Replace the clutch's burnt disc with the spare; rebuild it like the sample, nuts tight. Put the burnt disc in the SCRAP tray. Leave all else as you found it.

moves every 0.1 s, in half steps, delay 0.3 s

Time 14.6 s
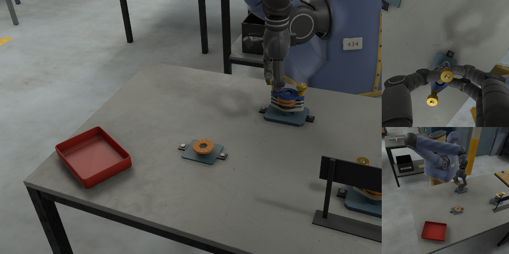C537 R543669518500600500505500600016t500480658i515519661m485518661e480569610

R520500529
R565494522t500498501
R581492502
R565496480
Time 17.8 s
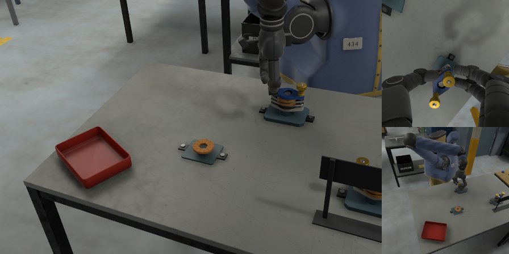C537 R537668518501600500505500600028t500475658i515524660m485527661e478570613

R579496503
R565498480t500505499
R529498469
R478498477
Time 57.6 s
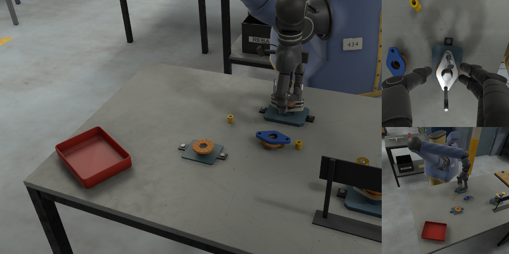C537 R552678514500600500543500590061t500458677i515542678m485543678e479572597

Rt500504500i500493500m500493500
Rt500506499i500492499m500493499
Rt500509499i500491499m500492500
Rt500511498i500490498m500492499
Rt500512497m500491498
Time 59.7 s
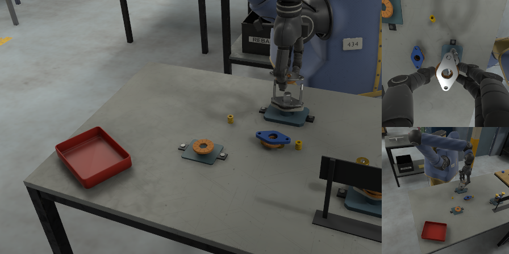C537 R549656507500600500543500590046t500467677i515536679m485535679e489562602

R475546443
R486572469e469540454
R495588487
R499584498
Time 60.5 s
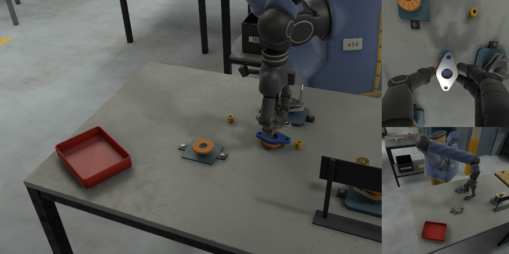C537 R537678483500600501543499590046t500467677i515536679m485535679e487570581

hold
R503498501
hold
Rt500501500i500492499m500492499
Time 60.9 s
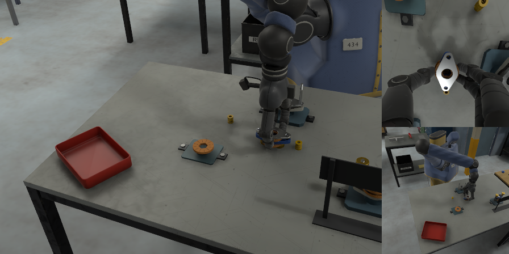C537 R538684483500600500543500590046t500467677i515536679m485535679e485572579

Ri500497500m500497500
R501496502t500499500i500501500m500501500
Ri500503500m500503500
R501490504t500498500i500504500m500504500
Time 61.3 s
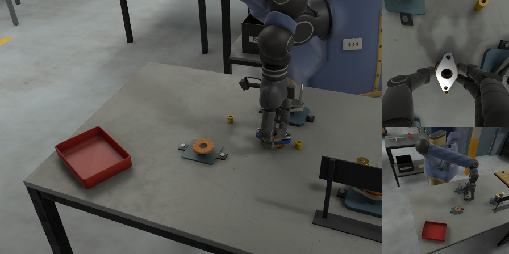C537 R538684483500600500543500590048t500464677i515536679m485535679e485572579

R501466504t500497500i500505500m500505500
R501438502500506500500t500482500i500516500m500517500
R503418501500532500500t500479500i500518500m500519500
R504408505501560502500t500482499i500516499m500516499
R510408520501580502500t500490499i500509499m500509499
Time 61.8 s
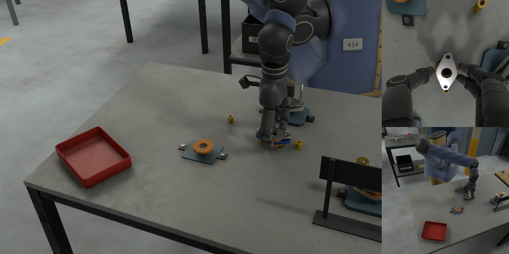C537 R537679483500600500543500590056t500462677i515541679m485540679e487569582

R518416540500592500500t500495499i500505499m500505499
R527446562500590500500t500497500
R532478575502584499500t500498500
R536496580503580501500
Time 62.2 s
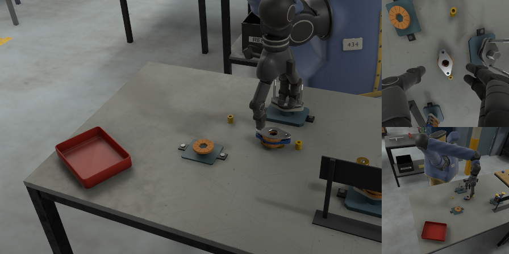C537 R538663485500600500574500568094t500441677i515558679m485558679e490565586

R537500582503578501500
R537500582502576499500e473516534
R533518573502566499500e487504542
R527540556502554499500e500492539
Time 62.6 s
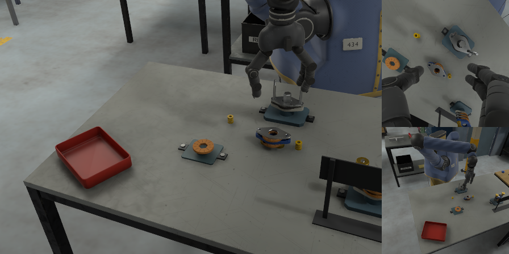C537 R545656501499600499600501504099t500438677i515560678m485560678e484567596

R518560534502534499500e493504516
R508572514501514497500e476524488
R501580504e467538470
R501576502
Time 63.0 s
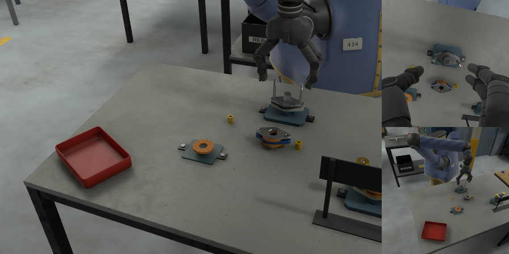C537 R551660514499600499593501462100t500438677i515560678m485560678e483567603

R503548503
R504516505
hold
R501496502
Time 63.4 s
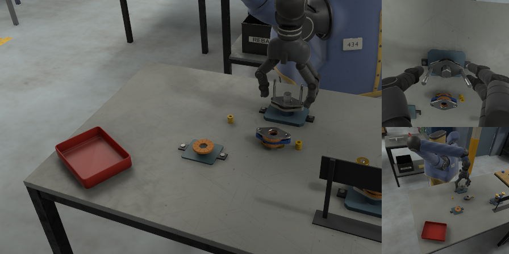C537 R551677515500600500590500456100t500438677i515560678m485560678e479572598

hold
hold
Rt500508500i500493500m500494500
Rt500512500i500488500m500489500
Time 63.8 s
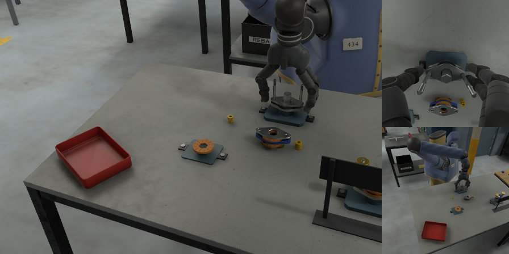C537 R551679515500600500590500457100t500438677i515560678m485560678e478573597

Rt500501500i500499500m500500499
Rt500501500i500499500m500499500
Rt500506500i500498500m500498500
Rt500513499i500491500m500491500
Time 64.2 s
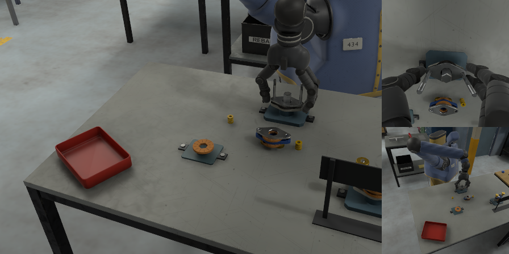C537 R551679515500600500590500457085t500445677i515553678m485553678e478573598

Rt500512499i500491500m500491500
Rt500514498i500490499m500490499
R503490503t500514499i500490499
R503468501
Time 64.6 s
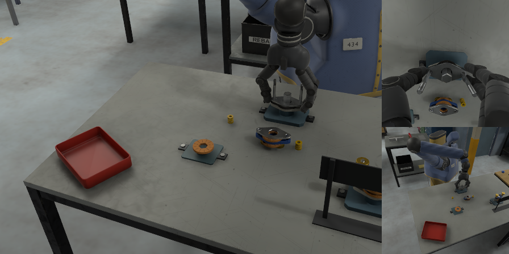C537 R551679515500600500590500457081t500447677i515551678m485551678e478573598

R503450501
R504442500t500512499i500493500
R504444500t500511499i500495500m500495500
R503444501t500509499i500496500m500496500
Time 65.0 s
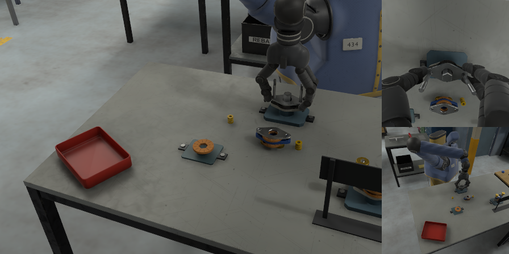C537 R551676515500600500590500457077t500448676i515548678m485548678e479571600

R500442500t500508499i500497499m500497500
R497440497i500496500
R482444488t500509500m500495500
R452462472
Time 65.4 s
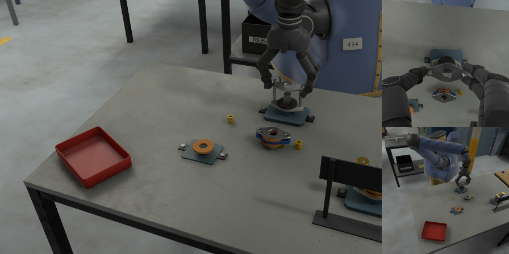C537 R551666515500600500590500457078t500448676i515548678m485549678e482568604

R427478458t500509500i500494500
R414490452t500509499
R411496449
R411498449
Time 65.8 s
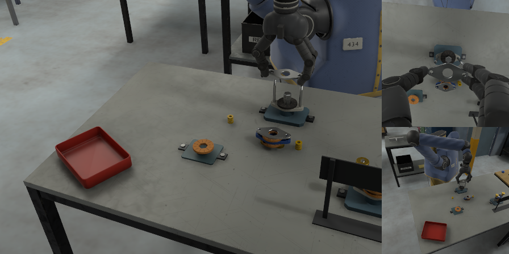C537 R546656512500600500590499457078t500449677i515550678m485550678e485564607

R411498449
R414498450e528478484
R411498449e539470480
R411496449499498503500t500508499
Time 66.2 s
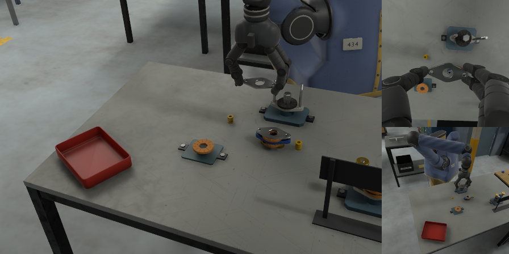C537 R527655501501600500590499457078t500450677i515550678m485550678e485565605

R410498447
R408502448499500503500
R417516453
R443544469
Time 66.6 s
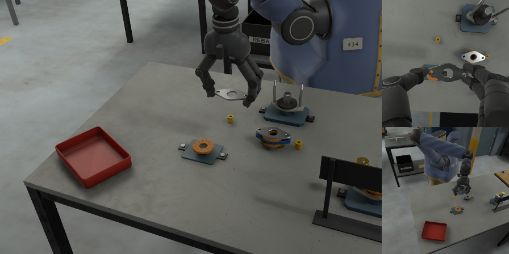C537 R506655489501600501591499458078t500450677i515550678m485550678e491561599

R467568481
R487570494
R500552500
R503522503
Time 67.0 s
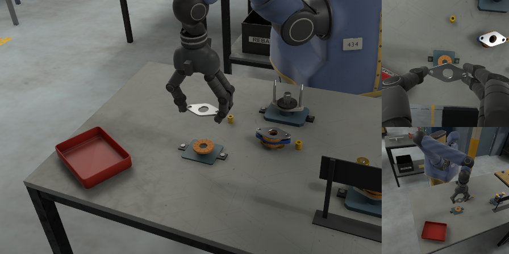C537 R491661480501600501590500457078t500450677i515550678m485550678e488565591

hold
hold
hold
R503520503
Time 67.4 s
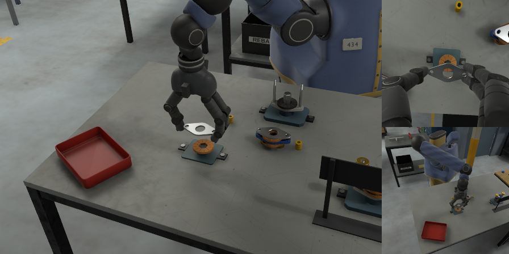C537 R490671479500600501590500457078t500450677i515550678m485550678e484569590

R505542507500498500500
R505552507
R504546505
R504534505
